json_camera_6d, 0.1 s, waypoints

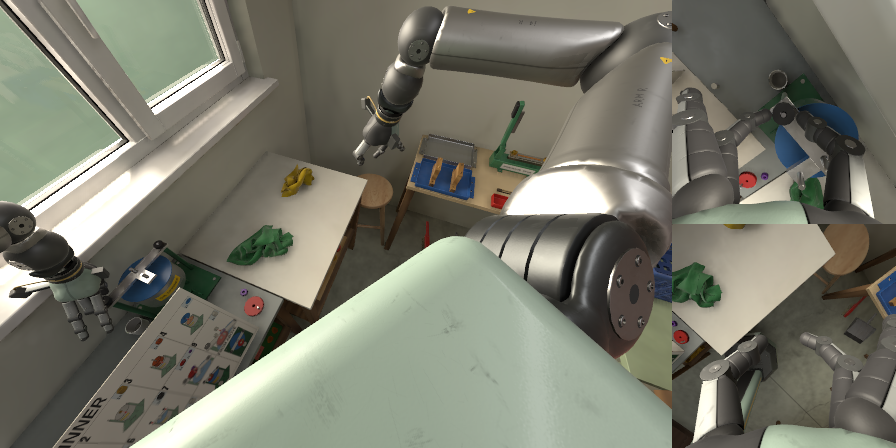R 98 -195 654, -14 35 93, 85 -45 29, 37, tips 0 -28 145, 23 102 129, 0 26 146, -23 102 129. L -628 201 601, -23 65 73, -42 -74 52, 28, tips 0 24 144, 23 -92 138, 0 -22 146, -23 -92 138. Base. Camera 832, 0 -55 -84
{"right": {"position": [0.098, -0.195, 0.654], "rotation": [-0.514, -0.825, 0.235, 0.847, -0.445, 0.291], "gripper": 0.037, "thumb": [0.000, -0.028, 0.145], "index": [0.023, 0.102, 0.129], "middle": [0.000, 0.026, 0.146], "ring": [-0.023, 0.102, 0.129]}, "left": {"position": [-0.628, 0.201, 0.601], "rotation": [-0.877, 0.185, -0.444, -0.421, -0.741, 0.523], "gripper": 0.028, "thumb": [0.000, 0.024, 0.144], "index": [0.023, -0.092, 0.138], "middle": [0.000, -0.022, 0.146], "ring": [-0.023, -0.092, 0.138]}, "base": [0.000, 0.000, 0.000]}

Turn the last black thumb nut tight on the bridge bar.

{"right": {"position": [0.097, -0.195, 0.654], "rotation": [-0.502, -0.830, 0.243, 0.855, -0.435, 0.283], "gripper": 0.037, "thumb": [0.000, -0.029, 0.144], "index": [0.023, 0.102, 0.129], "middle": [0.000, 0.027, 0.146], "ring": [-0.023, 0.102, 0.130]}, "left": {"position": [-0.630, 0.202, 0.603], "rotation": [-0.580, 0.496, -0.646, -0.804, -0.478, 0.355], "gripper": 0.031, "thumb": [0.000, 0.025, 0.144], "index": [0.023, -0.099, 0.132], "middle": [0.000, -0.023, 0.147], "ring": [-0.023, -0.101, 0.130]}, "base": [0.000, 0.000, -0.001]}
